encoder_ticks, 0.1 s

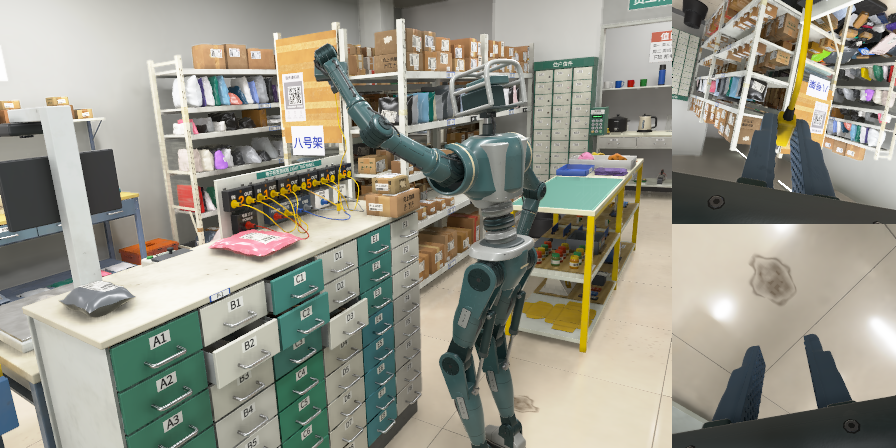R joints 2 57 -85 80 -164 25 -81, 93 -379 584, -1 -1 -100, 44 90 -1, 34. L joints 147 57 -93 55 138 -92 -29, 438 361 1575, 56 -73 -40, 79 61 0, 13. Torso joints 486. Base. Camera -894 1686 1515, 70 -67 -24, -70 -71 -6
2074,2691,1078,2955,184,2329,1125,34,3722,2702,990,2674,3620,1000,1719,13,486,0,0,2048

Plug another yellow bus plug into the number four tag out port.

2073,2691,1078,2956,184,2329,1125,34,3717,2722,985,2720,3596,975,1729,0,486,0,0,2048
